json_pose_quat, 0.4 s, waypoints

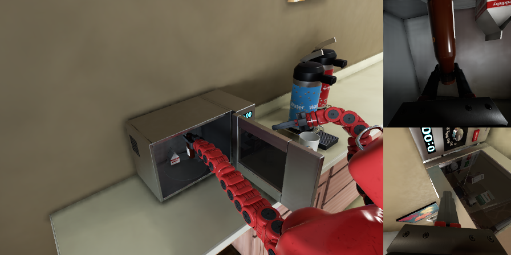R 686 107 312, 23 92 -32, -46 -19 -87, 0. L 919 524 156, 89 44 -14, -44 90 0, 32. Camera -284 429 898, 87 5 -50, 1 -100 -9
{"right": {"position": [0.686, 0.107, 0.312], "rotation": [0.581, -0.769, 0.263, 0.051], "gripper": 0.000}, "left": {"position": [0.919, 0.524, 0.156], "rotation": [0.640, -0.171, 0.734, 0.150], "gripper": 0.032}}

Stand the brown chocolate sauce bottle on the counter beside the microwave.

{"right": {"position": [0.686, 0.106, 0.312]}, "left": {"position": [0.783, 0.578, 0.158], "rotation": [0.601, -0.307, 0.689, 0.267], "gripper": 0.026}}
